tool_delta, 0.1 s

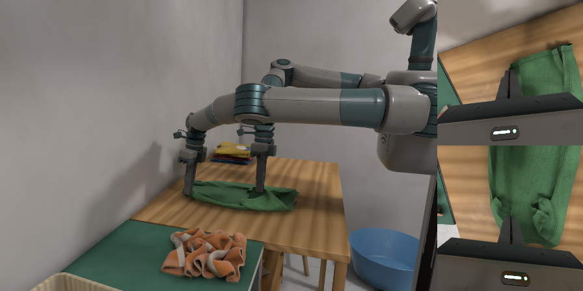R 152 428 1095, -4 99 -12, 43 13 89, 3. L -108 462 1150, -14 99 -2, 42 7 90, 2. Base. Camera 1254, 0 24 97, 100 -1 0

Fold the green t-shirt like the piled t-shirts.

R497530486503499505502 L502515494507501498498 B500500500
